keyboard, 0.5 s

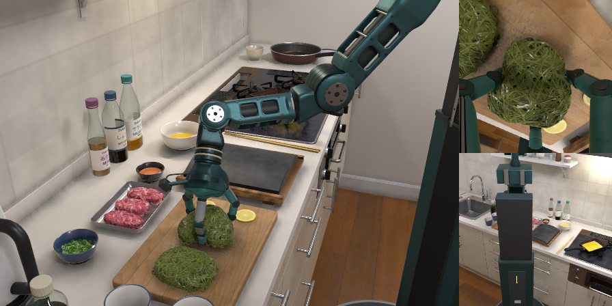R -48 635 894, 0 100 0, 22 0 97, 72, tips 0 -50 152, 36 21 152, -36 21 152. Base. Camera 681, 0 45 89, 100 0 0

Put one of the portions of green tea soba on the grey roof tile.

> r45 x33 thumb 0 8 -1 index -8 -5 -2 middle 6 -4 -2
